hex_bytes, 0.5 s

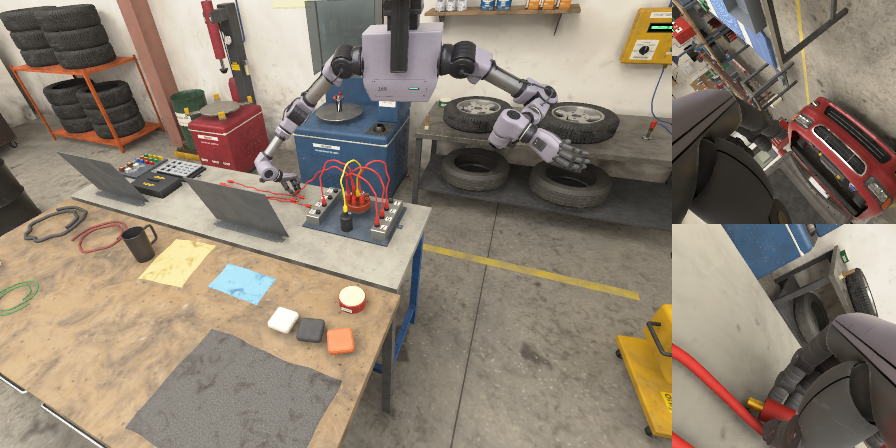R -296 995 1577, 38 91 -14, 45 -5 89, 12, tips 14 33 124, 22 59 126, 5 60 125, -11 40 59, -27 38 54. L 714 574 1022, 98 18 -1, 6 -30 95, 96, tips 15 12 123, 26 -105 124, 5 -106 125, -16 -106 122, -40 -102 103. Base. Camera 1019, -5 61 79, 100 8 0

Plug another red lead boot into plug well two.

6A384864583772D839FEF8008008008008008008008008007FF8127E87FE8127D8800800800800800800000800800800800800800800800800800800800800800800800800800
